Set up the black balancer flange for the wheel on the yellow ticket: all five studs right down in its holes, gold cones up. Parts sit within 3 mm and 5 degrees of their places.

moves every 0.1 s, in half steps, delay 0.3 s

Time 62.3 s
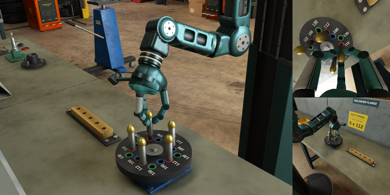C526 R498602431499600501555500583010t500487652i512507652m489506651e564562476

R501512502i465477468
R501514502t501530480i465477468
R501514502t501530480i465477468
R501512502t501530480i465477468
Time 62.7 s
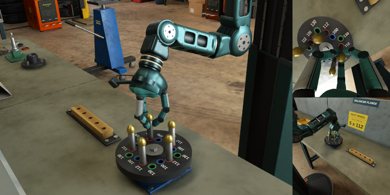C526 R499605431499600501555500583010t500487652i512507652m489506651e565562477

R501516502t501530480i465477468
R501520502t501530480i465477468
R503524503
R503528503
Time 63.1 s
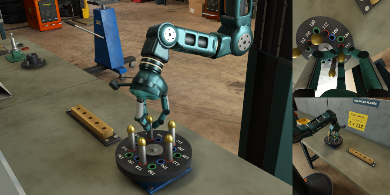C526 R499606431498600500555501583010t500487652i512507652m489506651e566562477

hold
R503528503
hold
hold
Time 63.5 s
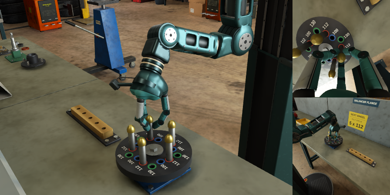C526 R499606431497600500555502583010t500487651i512507651m489506651e566562477

R501518502t500516491i480488487m519489487
R500510500t500501500i499500500m501500500
R499506498t500499500i501500500m499500500
R500502500t500499500i501500500m499500500
R500500500t500498499i501500499m499500499
Rt500498499i501501499m499501499
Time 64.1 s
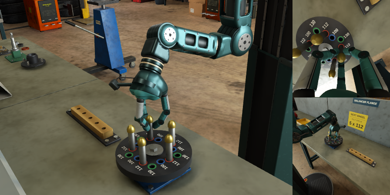C526 R499606431498600501555501583013t500485652i513508652m488507651e565562477

Rt500493500i506503500m494503500
Rt500493501i506504501m494504501
Rt500495501i505503501
R499490498t500496501i504502501m495503501
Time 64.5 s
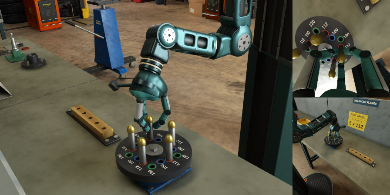C526 R499606431499600501555500583017t500483651i515508652m486508651e565562477

R500466500t500492500i508504500m492505500
R500442500497498503500t500486500i512507500m488507500
R501430502494498508500t500483500i515509500m485509500
R500430500489496515500t500482500i516509500m484509501
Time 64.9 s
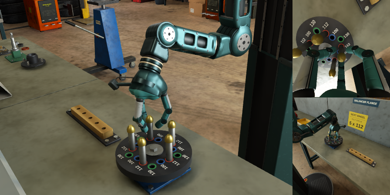C526 R499606431499600501555500583030t500476652i520512652m480512652e565562477

R502438499485494523500t500482500i516509500m483510500
R503448497481494527500t500483500i516509500m484509500
R501452494479494531500t500489500
R498456491480492529500
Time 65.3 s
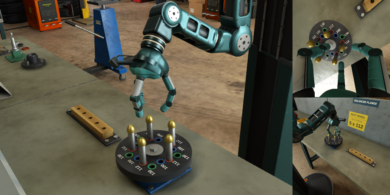C526 R498590430491599495553509584071t500455652i537522653m463522653e565562477

R495462488484494524500
R495472488489496515500
R495486491
R497496497498500501500
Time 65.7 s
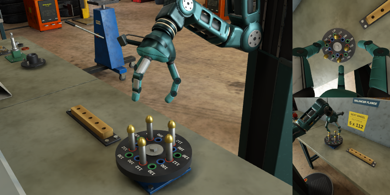C526 R498581429473595481545529584099t500442653i550529653m450529652e575561481

hold
hold
hold
hold
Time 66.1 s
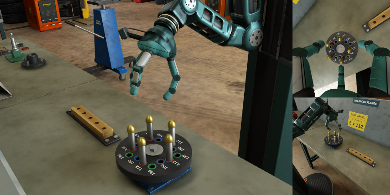C526 R497577427467591476542537583100t500442653i551529653m449529652e576560482

hold
hold
hold
hold
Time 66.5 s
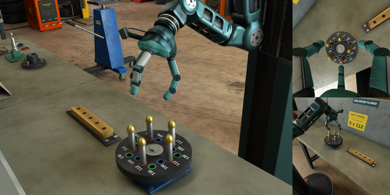C526 R497577427467591476542537583100t500442653i551529653m449529652e576560482

hold
hold
hold
hold
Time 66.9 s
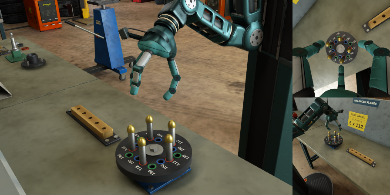C526 R497577427467591476542537583100t500442653i551529653m449529652e576560482

hold
hold
hold
hold
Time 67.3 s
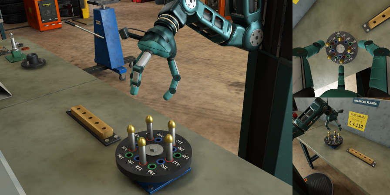C526 R497577427467591476542537583100t500442653i551529653m449529652e576560482

done
